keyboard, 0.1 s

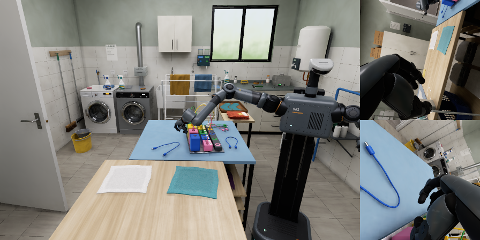R 17 598 1406, 23 91 36, -70 -11 71, 14, tips 17 25 107, 26 67 109, 6 44 76, -13 40 67. L 783 416 770, -46 75 -47, 87 26 -43, 36, tips 17 -21 124, 26 -73 124, 6 -73 124, -15 -73 121. Base. Camera 736, 0 34 94, 100 0 0

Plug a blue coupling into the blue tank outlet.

R> a7 f13 w13 x1 L> x1
